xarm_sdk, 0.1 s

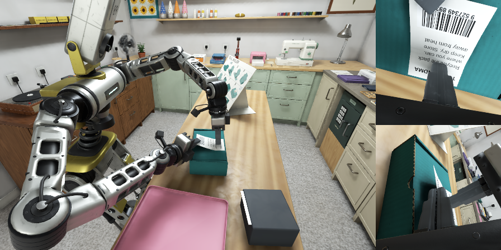R 437 -72 91, 52 82 -22, 36 2 93, 0. L 523 -47 80, 8 -11 -99, 1 99 -11, 0. Base. Camera 465 -660 514, -9 86 -51, 100 9 -2
right.set_servo_cartesian([437.3, -72.4, 91.2, 103.3, -16.4, 143.8])
right.set_gripper_position(2)
left.set_servo_cartesian([522.6, -47.3, 80.0, -173.8, 4.4, 179.9])
left.set_gripper_position(0)
base.move(0.0, 0.0, 0.0)

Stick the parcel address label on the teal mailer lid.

right.set_servo_cartesian([437.2, -72.4, 90.9, 103.4, -16.4, 143.9])
right.set_gripper_position(126)
left.set_servo_cartesian([522.5, -47.1, 71.4, -174.0, 4.2, 179.8])
base.move(0.0, -0.1, 0.0)
